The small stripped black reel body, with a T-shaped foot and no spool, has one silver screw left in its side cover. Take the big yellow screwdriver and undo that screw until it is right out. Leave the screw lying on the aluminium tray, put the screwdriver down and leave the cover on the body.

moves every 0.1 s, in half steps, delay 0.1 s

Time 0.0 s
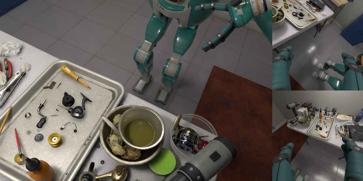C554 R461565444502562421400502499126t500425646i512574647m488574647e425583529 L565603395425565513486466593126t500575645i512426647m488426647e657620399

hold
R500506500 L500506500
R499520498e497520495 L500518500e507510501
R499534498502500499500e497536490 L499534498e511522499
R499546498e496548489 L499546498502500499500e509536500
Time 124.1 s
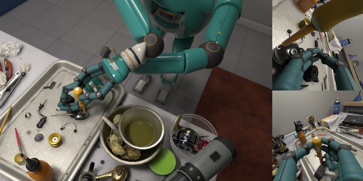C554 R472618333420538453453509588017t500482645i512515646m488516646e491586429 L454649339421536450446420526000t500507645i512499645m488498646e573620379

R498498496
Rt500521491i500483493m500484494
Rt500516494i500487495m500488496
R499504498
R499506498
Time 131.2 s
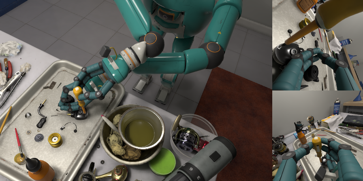C554 R472618333420538453453509588017t500482645i512515646m488516646e491585429 L454649340421536450446420527000t500507645i512499645m488498646e573620379

hold
R499502498502498499500
hold
R500504500
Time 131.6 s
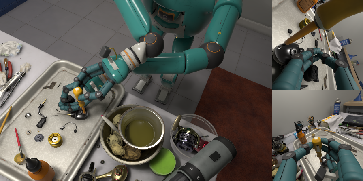C554 R472618333421538453452509587017t500482645i512515646m488516646e491585429 L454649340421536450446420526000t500507645i512499645m488498646e574620379

hold
R499506498
R499506498
R500508500
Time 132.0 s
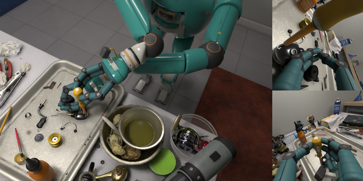C554 R472618333421538453452509587017t500482645i512515646m488516646e491585429 L454649340421536450446420527000t500507645i512499645m488498646e574620379

Rt500518493i500486495m500487495
Rt500520491i500484493m500485494
R501508497t500522490i500482492m500483493
Rt500523489i500481492m500482493
hold
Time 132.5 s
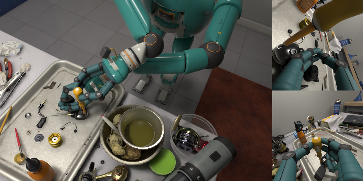C554 R472618333420538453452509587017t500482645i512515646m488516646e491585429 L454649340421536450446420527000t500507645i512499645m488498646e574620379

R499508498502498499500
R497508499502484499500
R496508500502468499500
R492508502502462499500
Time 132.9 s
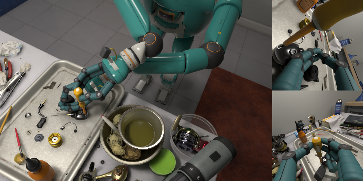C554 R472618333423538449448508585017t500482645i512515646m488516646e488583430 L454649340421536450446420527000t500507645i512499645m488498646e573620379

R494508501502460499500
R496508500501460497500
R495506503501460497500
R495508503502460499500
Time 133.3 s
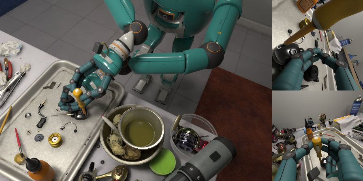C554 R471618333441538429426508567017t500482645i512515646m488516646e473577438 L454649340421536450446420527000t500507645i512499645m488498646e574620379

R496508500502460499500 L502510499
R496508500502460499500e448494538
R494508501502460499500
R494508501502460499500
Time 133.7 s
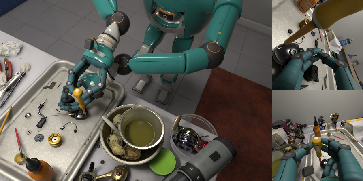C554 R471618333464538415410508542017t500482645i512515646m488516646e460574446 L454649340421536450446420527000t500507645i512499645m488498646e574620378

R495508498502460499500
R496508500502460499500
R496508500502460499500
R495510498502460499500
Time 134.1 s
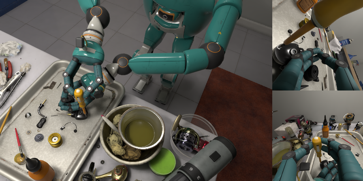C554 R471618333490538408401509515017t500482645i512515646m488516646e451575453 L454649340421536450446420527000t500507645i512499645m488498646e574620378

R495510498501458502500
R495510498500460500500
R495508498500460500500
R496506497500460500500e530486479 Li500499500
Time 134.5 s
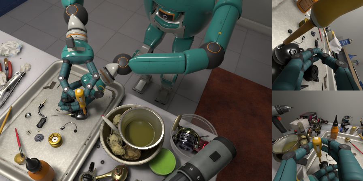C554 R471618333517538409401508485017t500482645i512515646m488516646e450573456 L454649340421536450446420527000t500507645i512499645m488498646e574620378

R496506497503460501500e515512478
R495508498503460501500
R497508499502460499500
R498508496500460500500
